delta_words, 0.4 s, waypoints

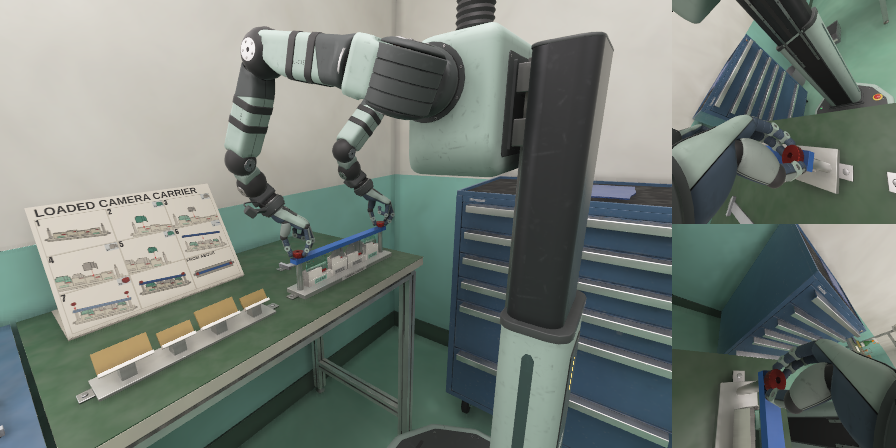R 133 276 1057, 0 100 0, 100 0 8, 21, tips 9 22 104, 21 55 105, 4 56 105, -8 35 48. L -106 276 793, 1 100 -1, -99 1 -11, 20, tips 16 -22 105, 21 -55 105, 3 -55 105, -9 -35 48. Base. Camera 391, -1 25 97, 100 4 0

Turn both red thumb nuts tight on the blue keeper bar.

R right 4 away 4 cw 54 close 19t509532486i497485495m500485493r500500499 L right 3 up 1 away 4 cw 53 close 19t498469487i497519493m501515493r500499498 B500500500
